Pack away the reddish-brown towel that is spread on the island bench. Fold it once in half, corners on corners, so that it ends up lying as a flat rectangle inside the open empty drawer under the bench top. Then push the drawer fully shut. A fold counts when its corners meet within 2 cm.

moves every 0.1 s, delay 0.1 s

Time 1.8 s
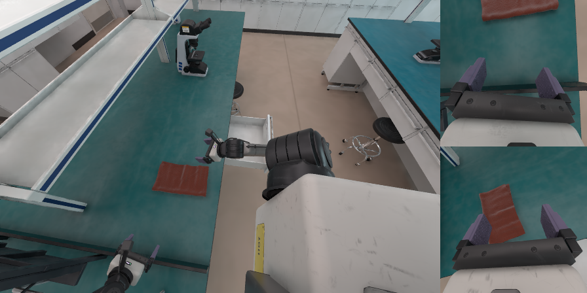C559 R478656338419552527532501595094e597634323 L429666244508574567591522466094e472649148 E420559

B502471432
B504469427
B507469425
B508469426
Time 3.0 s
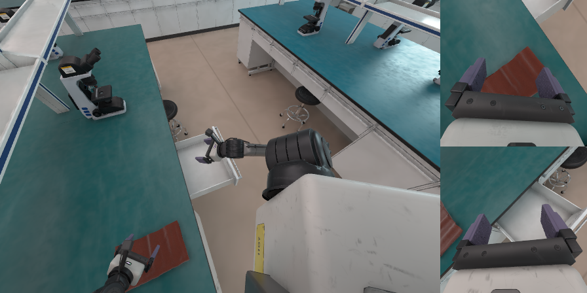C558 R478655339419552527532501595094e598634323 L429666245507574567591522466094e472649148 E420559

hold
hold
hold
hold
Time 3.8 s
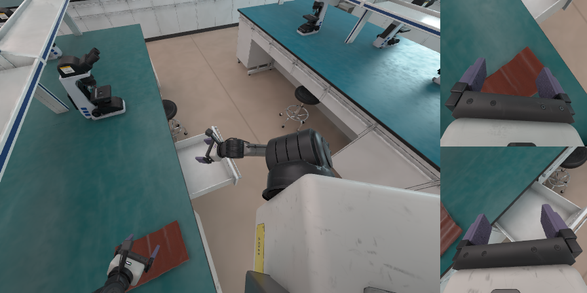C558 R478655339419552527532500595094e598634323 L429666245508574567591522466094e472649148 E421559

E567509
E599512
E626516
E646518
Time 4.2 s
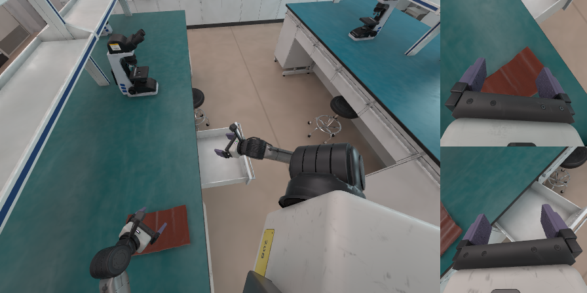C561 R510655341430552550558500581094e619634291 L436665265527574562578522441094e449648161 E437561

E656520
E656520
E645518
E626516
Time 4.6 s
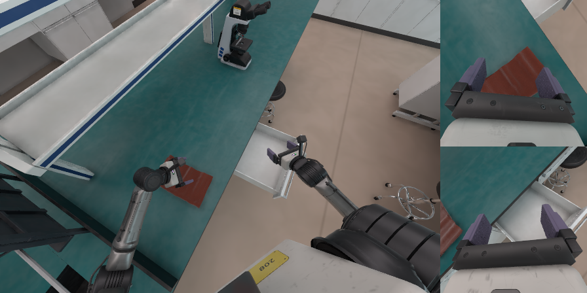C565 R573654314475552582596500529094e630632208 L468664299559574533525522406094e415647208 E475566

E598512
E564508
hold
hold
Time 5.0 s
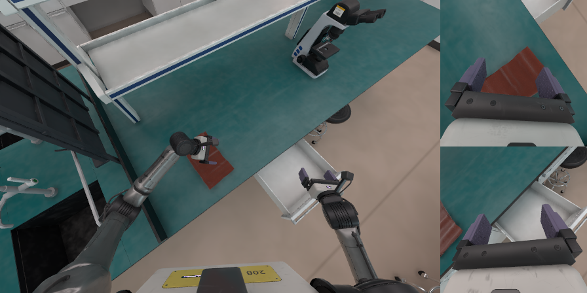C568 R599653279510552585599500489094e608632159 L496663307567574507486522403094e411646245 E498569

hold
hold
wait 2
R500500500500500500497 L500500500500500500497
R499503500499501501500 L499501501503502501500
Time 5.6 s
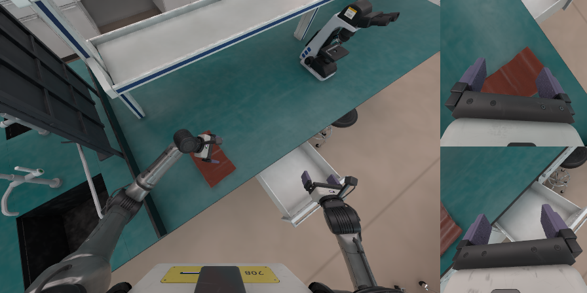C568 R600653277512552585599500486094e606632157 L498663308567574505483522404094e412646248 E500569

R497507501498501501494 L499503502506505502494
R493512501497502502500 L498504504511508504500
R491516501496503503492e492509506 L497506506515512506500
R489520501495504504500e490512507 L495507508519515508500
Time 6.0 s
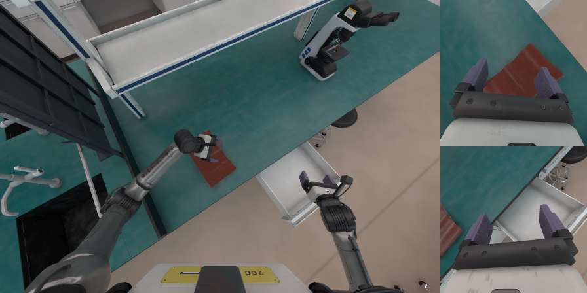C568 R598656277513555583599502483086e604633158 L498664309565576508473532409088e411645249 E500569

R487523502494505504497e485515508 L495509509521518509495
R485524502494505504500e481517508 L495509509522519509500
R484522502494504503497e480516508 L495508509522519509497
R484522501494504503500 L495508509522520510500
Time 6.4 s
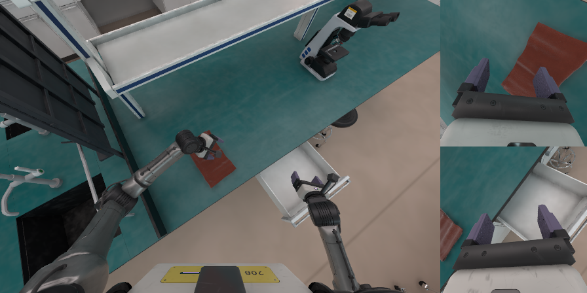C568 R592666278515562577597506476080e598639161 L496668313558580516447552433080e408642252 E500569

R484521501494504503500 L496507509521520511500
R483520501495504503500 L495506509520520511500
R482519501495504503495 L495506508520520511495
R481518501495504502500 L494507508520520512500
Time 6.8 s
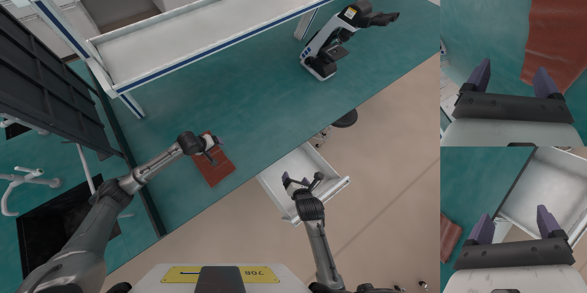C568 R585675278516569571595508470076e590645164 L494671316551582525423557470076e405638255 E500569

R481517501495504502500e474512507 L495506508519520512500
R481515501495504502500e473511507 L494505508518521513500
R480515501495504502495 L493505508518521513495
R480513501496503501500 L494504509518521513500
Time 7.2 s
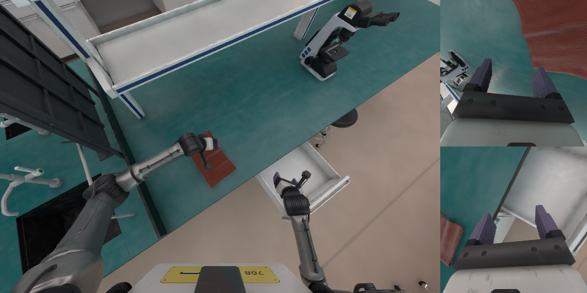C568 R577682279518574564593508464071e579650167 L491674320545583534411544511071e402634259 E500569

R480513501496503500497 L495504508518521514497
R480512501496503500500 L494504508517521514500
R479511502497503501500e474506506 L493504507517521515500e494487510
R479509501497503500500 L494503507517521515500e495487510
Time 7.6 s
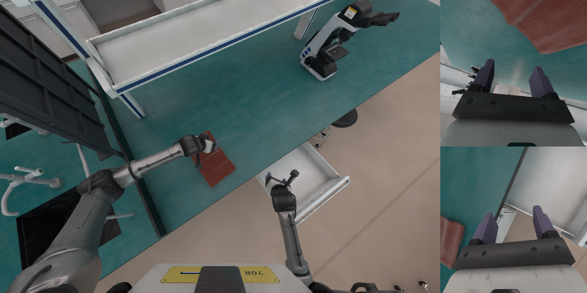C568 R568687279521578559591507459067e570653170 L489676323540581542414518548067e400630262 E500569

R479509501497503500495 L494503507516521515495e496488509
R479508502498503499500 L494504507515520516500e496489508
R479506502498503499500 L494503507516520516500e496489508
R479506501498502499500 L494502506516521516500
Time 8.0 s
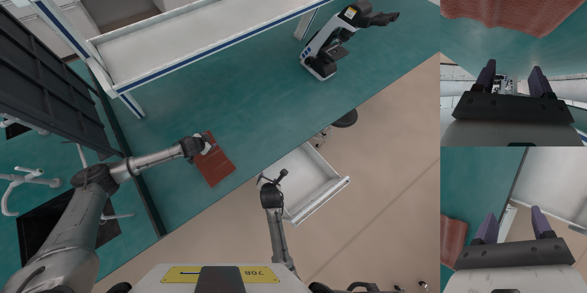C568 R559691280524580555589505455062e559655173 L487677326536579550433485572062e398625266 E500569

R479505501499502499495 L493503506515521517495
R480504502499502499500 L494503505514520517500
R479503502499503499500 L494502505514520517500
R479502502500503498500 L494502505514521517500
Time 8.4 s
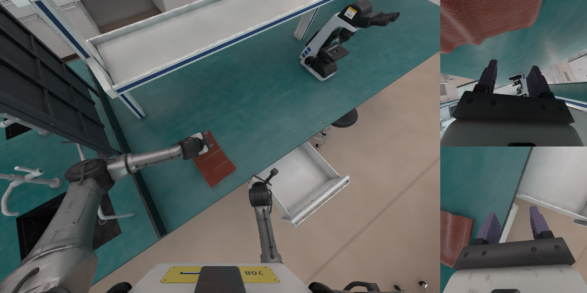C568 R550693281527581553588503452057e550655175 L484678329533575557465454582057e397620270 E500569

R479501502500502498495 L493502506514521518495
R480500502500502498500 L493502505514520518500
R480500502501502498500e488499504 L494502505514520519500
R480499501501502497500e498501505 L494502504514520519500
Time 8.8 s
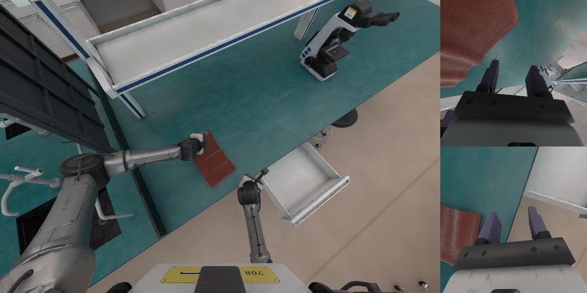C568 R542693282531580552586500449052e542655177 L481679331532571562505433574052e396616273 E500569

R481498501501502497495e503503507 L494501504513520519495
R482497502502502497500e498502506 L494502503513520519500
R481497502502502497500e498501506 L493501504513520519500
R480496502503502498500e502502508 L493502503513519519500
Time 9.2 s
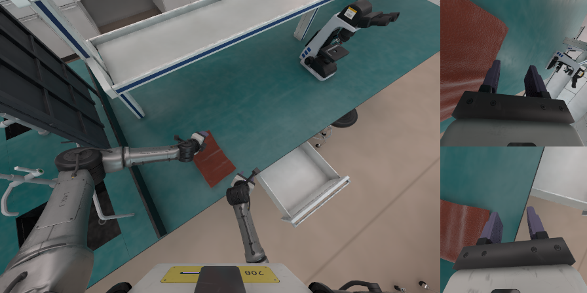C568 R533692282536577553584497446047e541656179 L478680333532567567545427552047e396611276 E500569

R482495502503502497495e505503509 L494502503513519520495
R483495502504502497500e499502507 L494502502513519520500
R482494501504501497500e493500504 L493501502512519520500
R482493501504501497500e496501506 L493502502512519520500
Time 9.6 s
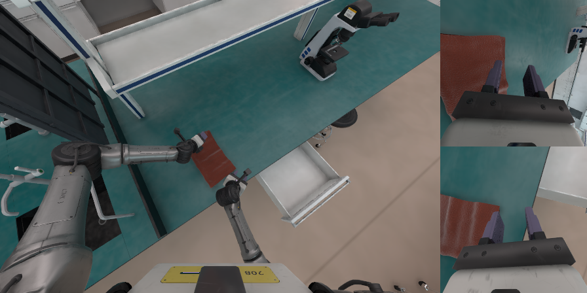C568 R526691283541572556582497443042e541656183 L475681334532563570576438521042e396606279 E500569

R483492501505502497495e501503509 L494502502512520520495
R484492501506502497500e500502509 L494503501512519520500
R483492501506502497500e499502508 L493503500512519521500
R484492501506502497500e497501507 L493503500512519521500
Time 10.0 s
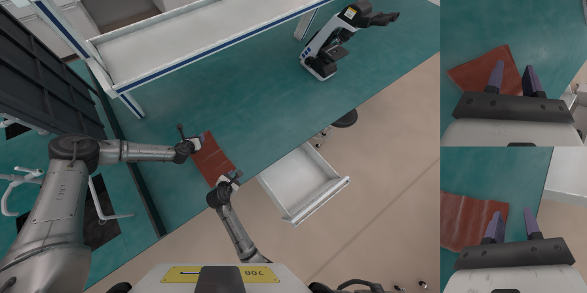C568 R518687283546566560581497441037e540657186 L473682335534560572592463487037e397601282 E500569

R486493501506501498500e495500505 L494504502512518519500e501497502
R488500501505501498500e498500507 L495510502510515516500e501505499
R492508502504501498500e503503511 L496517502508511513500e503512496
R497515504503501499500e509504514 L500520503505507509500e505518494
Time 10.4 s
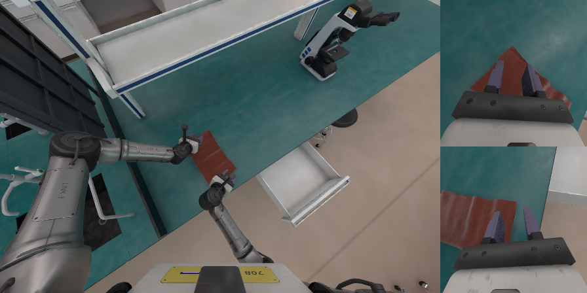C568 R512686284549559564579499439037e539657189 L470685335536558573591493460037e398599283 E500569

R500519504e509504512 L502521504502504505500
R502518503e505502508 L502518503501502502500
R501513502500500500500 L500513502
R500506501 L499507501
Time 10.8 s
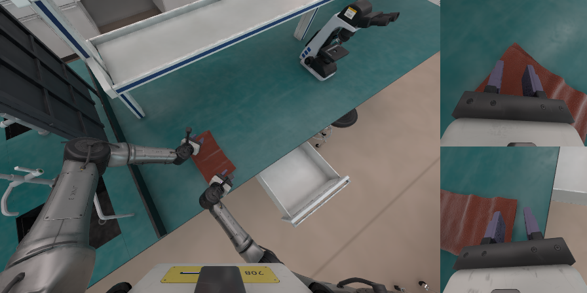C568 R512693285550557565579500439037e542659193 L470693337537557573589501455037e401606282 E500569

R500502501
hold
hold
R502502503 L502501504
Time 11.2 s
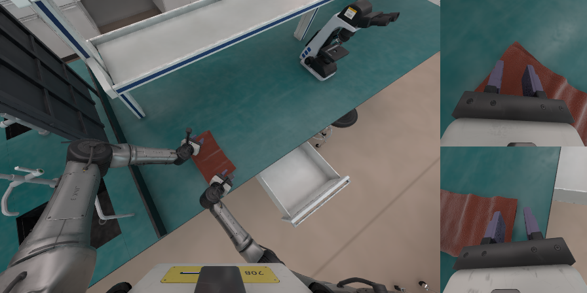C568 R512694286550557565579500439037e542659194 L470694337537557573589500455037e402608281 E500569

R505504507 L503504509
R509507514 L506507518
R512511519 L508511524500500499500
R516514523 L510514528
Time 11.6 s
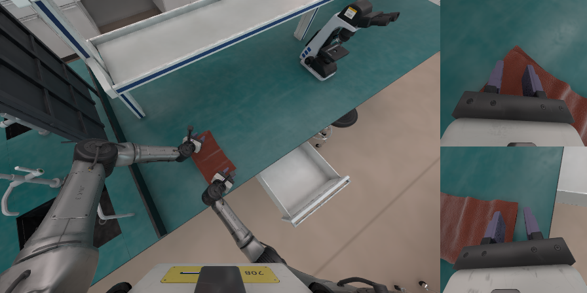C568 R515696290550557565579500439037e543659196 L472696343537557573589500455037e405609282 E500569

R518516524 L510516529
R516515521 L510515526
R512513517 L509514520
R508510510 L506511512
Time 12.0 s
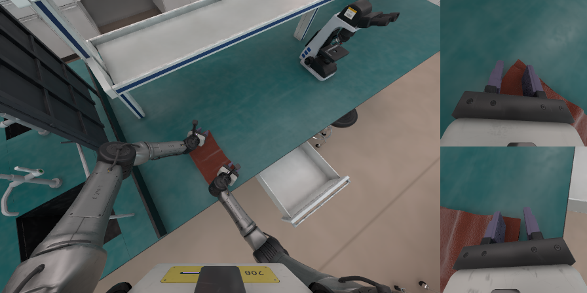C568 R522703299550557565579500439037e546660204 L477703354537557573589500455037e416616282 E500569

R505507505 L504507505
R502504502 L501503502
hold
hold
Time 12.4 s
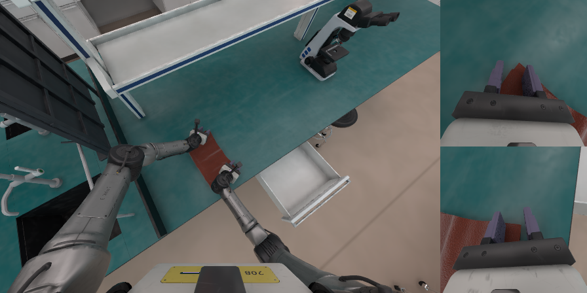C568 R524705302550557565579500439037e547660207 L478705356537557573589500455037e422620281 E500569

hold
hold
R500502500 L500502500
R500504500 L500504500
R500505500 L501505500
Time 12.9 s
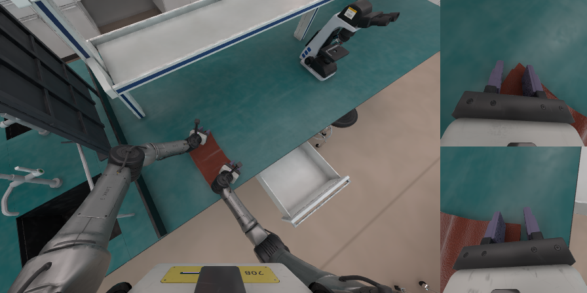C568 R524706302550557565579500439037e547660207 L478706357537557573589500455037e422620281 E500569

R500505499 L501505500500500500497
R500500500 L500500500500500500496
L499500498500500500509
R500500499 L499501499
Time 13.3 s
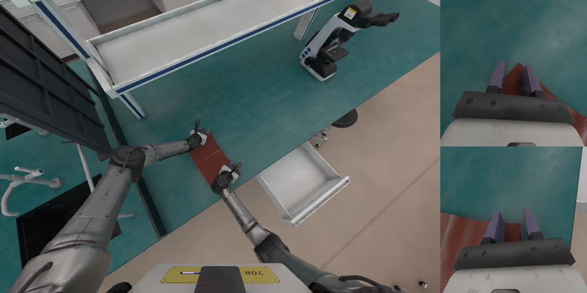C568 R524706302550557565579500439037e547660207 L478706357537557573589499455033e422621281 E500569

hold
hold
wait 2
R500502499
R500504499
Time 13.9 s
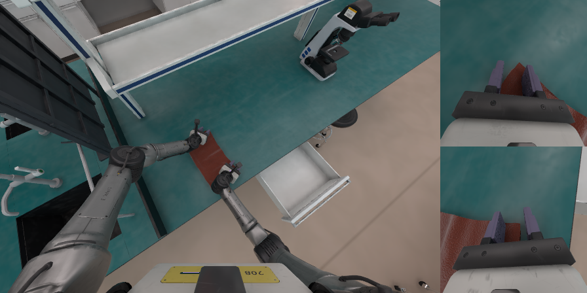C568 R524706302550557565579500439037e547660207 L478706357537557573589499455036e422621281 E500569

R500505499
R500500499 L500500499
hold
hold
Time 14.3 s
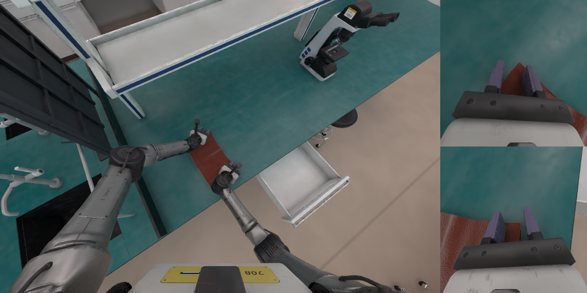C568 R524706301550557565579501439037e547660207 L478706357537557573589499455036e422621281 E500569

hold
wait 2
R500501500500500499492 L500500500500500500492
R499501500500500499484 L501499499500500500490
R499501501 L501499499500500500490
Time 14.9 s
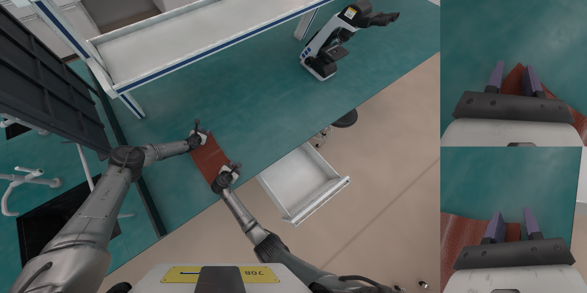C568 R524706301550557565579500439037e547660207 L478706357537557573589499455036e422621281 E500569

R499501501499500500477 L502500499500500500490
R498501501 L502500499500500500490
R498501501500500500490 L503501498500500500490
R498501502500500500495 L503500498500500500492
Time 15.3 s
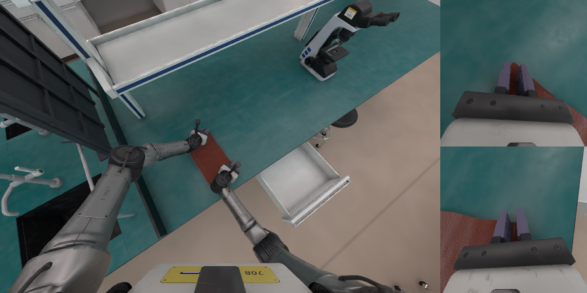C568 R523706302550557565579500439011e546660208 L479705356537557573589499455012e422620281 E500569

R498500502500500500494 L503501498500500500494
R497501502 L503500499
R498501502 L504500498
R498501502 L504500498
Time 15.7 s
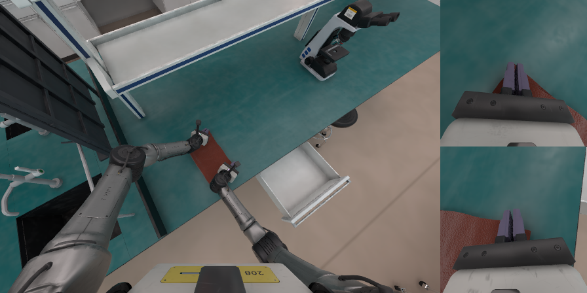C568 R522706303550557565579500439004e545660209 L480705356537557574589499455003e423621281 E500569

R497501502
R497501502500500500490 L501500499
L501500499
hold
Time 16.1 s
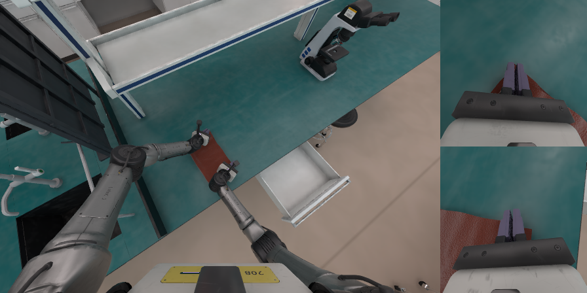C568 R521706304551557565579500439003e544660210 L481705355537557574589499455003e423620281 E500569

hold
hold
R500498500 L500498500
R500494500 L500494500
R499488499 L498488499
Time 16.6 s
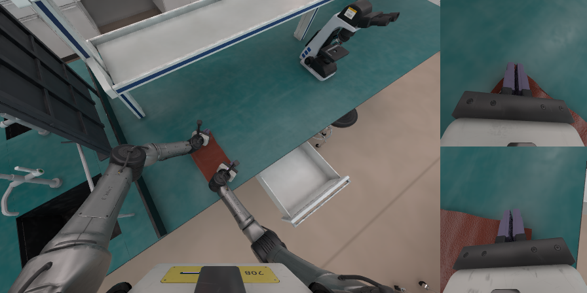C568 R521706304550557565579500439003e544660210 L481705355537557574589499455003e423620282 E500569

R497482498 L497482498
R492477495 L493477495
R488475492 L489475492
R485476490 L485476490
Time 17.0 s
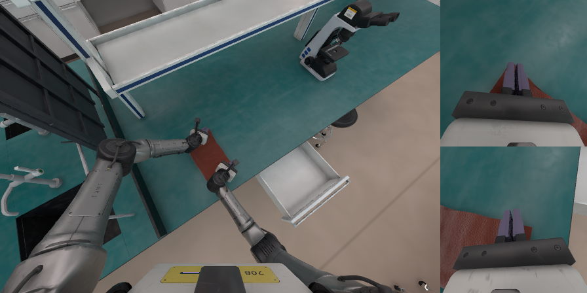C568 R519698302550557565579500439003e544660207 L479696353537556574589499455003e417614284 E500569

R486479489500500500500 L485479490
R489485492 L489485492
R493491495 L493491494
R497496497
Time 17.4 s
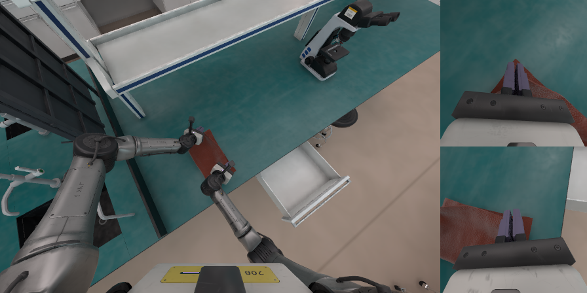C568 R513690298550557565579500439003e540659204 L474689349537557574589499455003e407605285 E500569

hold
L500500500
hold
hold
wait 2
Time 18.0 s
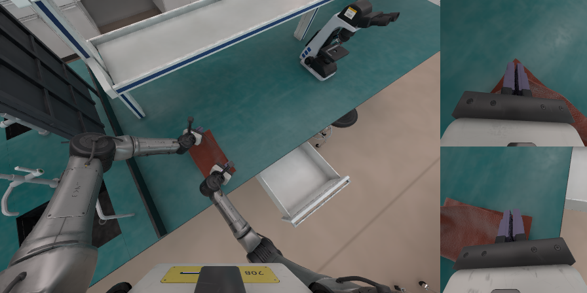C568 R513689298550557565579500439003e540659203 L473688349537557574589499455003e406605285 E500569

R498495498 L498495499
R495488496 L495489497
R491479493500499500500 L491480495
R489472490e500500498 L487473493
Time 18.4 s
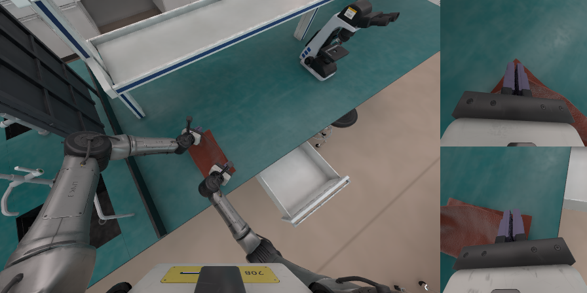C568 R511686297550557565579500439003e539659203 L472685348537557574589499455003e404603285 E500569

R488464488500499500500e503501502 L484466491500499501500e478467501
R488459488500498500500e498500500 L482461490500498501500
R492458492500496500500e496499498 L482459488500495500500
R496459496500494499500 L482460485500492500500e473478488
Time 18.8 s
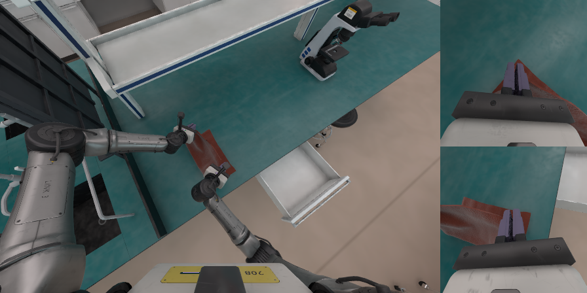C568 R506670292548557566581500441003e539659202 L465669344535557575590500457003e395590285 E500569

R504460503501491499500 L485461482500489500500e476483487
R510460509501488499500 L486461481501486500500
R515462514501486499500 L487461481502484500500
R517463516502486499500 L488462481502483499500
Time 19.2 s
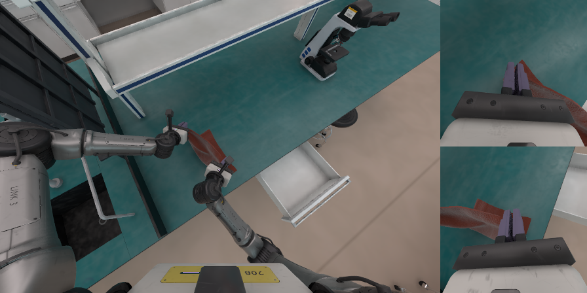C568 R509653293538557573589500454003e540659203 L458653336521556580597500474003e385581280 E500569

R518464519502486499500 L492465481501483499500
R519467522502485500500 L498467483501483500500
R523470526502485500500 L505470486502483501500
R526472528502486500500 L512472488502483500500e521495517
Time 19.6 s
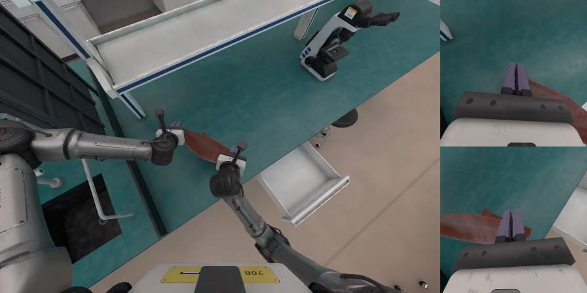C568 R517638302522554581596500474003e548660212 L455638328501555584600500498003e382576278 E500569

R527474530502487500500 L516474489501483500500e528494521
R526475530501487500500 L517475490501483500500
R524478527501488500500e541489537 L517478491502485500500e532494520
R520481523501489499500e543487534 L515482492502487500500e529494517
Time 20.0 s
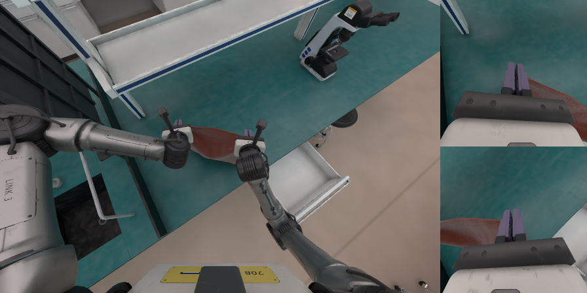C568 R528627314506553585600500493003e560659226 L461627323481553583598500522003e392574286 E500569

R515486517501492499500e533489524 L511486494501491501500
R509492511501495500500e522492515 L506491496500494501500
R504497505e513495507 L502496498500497500500
R502499501500499500500
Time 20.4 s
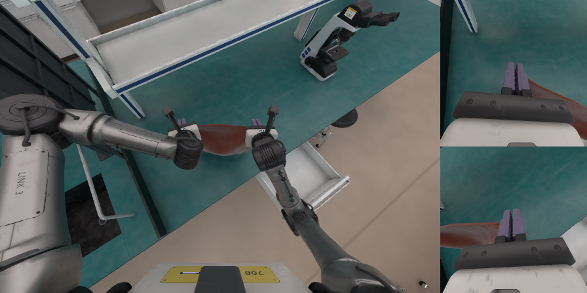C568 R533622321498551586600499503003e574654237 L465622321471552581594500533003e401572291 E500569

R500500500
hold
hold
hold
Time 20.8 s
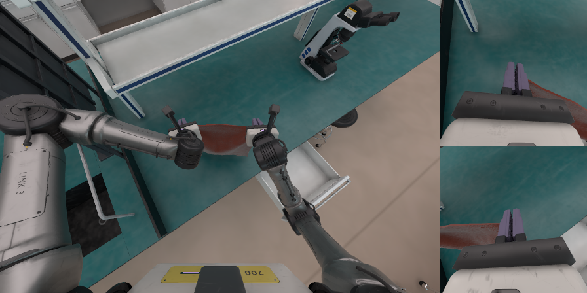C568 R534622321498551586600499503003e576654238 L465622321471552581594500534003e401572291 E500569

hold
hold
hold
hold
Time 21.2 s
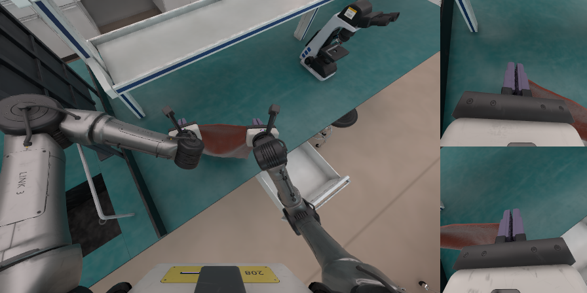C568 R534622321498551586600499503003e576654238 L465622321471552581594500534003e401572291 E500569

hold
hold
hold
hold
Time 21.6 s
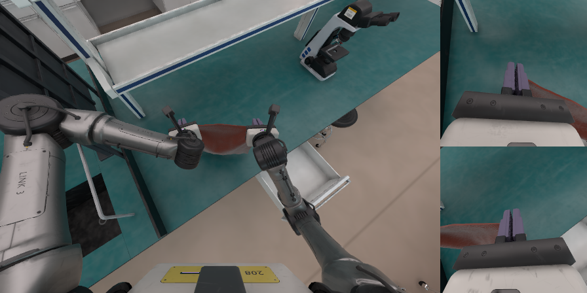C568 R534622321498551586600499503003e576654238 L465622321471552581594500534003e401572291 E500569

B501499501
B503495503
B506490506
B510484509
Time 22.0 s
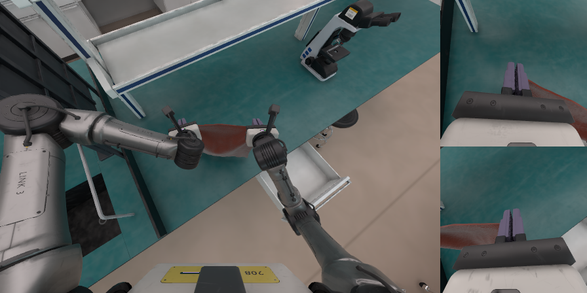C568 R533622321498551586600500503003e575654237 L465622321471552581594500534003e401572291 E500569

B514478513
B517472517
B520467520
B522462523
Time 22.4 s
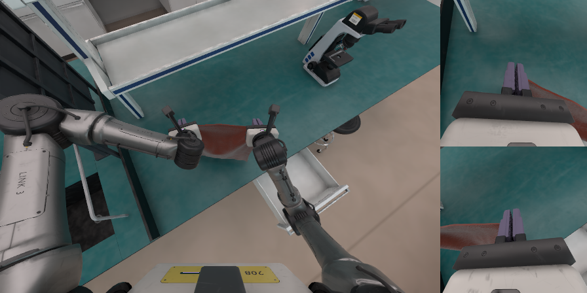C568 R534622321498551586600499503003e574654236 L465622321471552581594500533003e400572291 E500569

B524457525
B526452528
B527447530
B528442532
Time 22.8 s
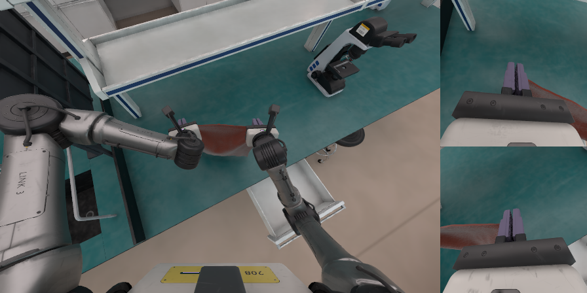C568 R533622321498551586600499503003e573654236 L465622321471552581594500533003e399572291 E500569

B528439534
B528436535
B527433536
B525431537
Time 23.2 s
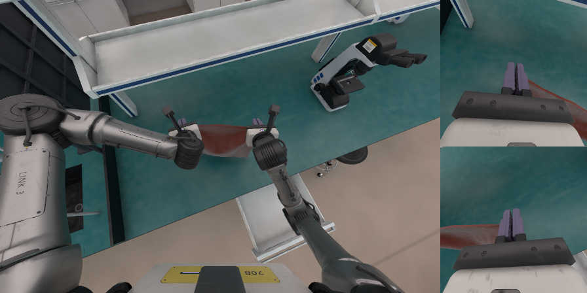C568 R533622321498551586600499503003e573654235 L465622321471552581594500533003e399572291 E500569

B523430537
B522430537
B520431536
B517431536
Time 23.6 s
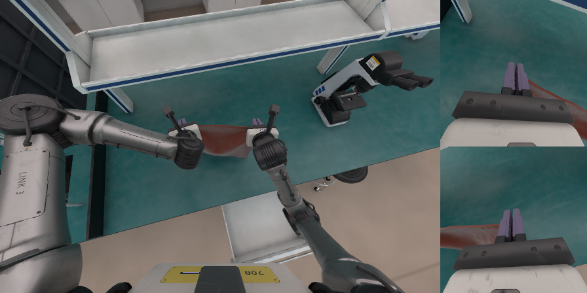C568 R534622321498551586600499503003e572654236 L465622321471552581594500533003e399572291 E500569

B514432535
B512435533
B510439531
B508443530
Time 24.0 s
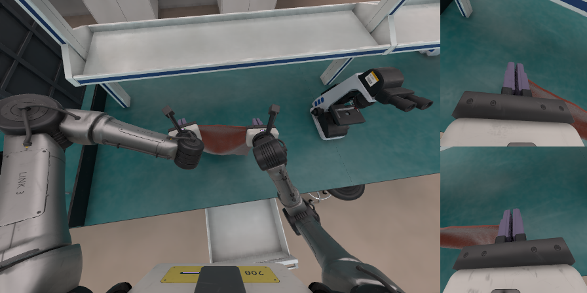C568 R534622321498551586600499503003e573654236 L465622321471552581594500533003e399572292 E500569

B506447528
B505452525
B503458522
B502463519
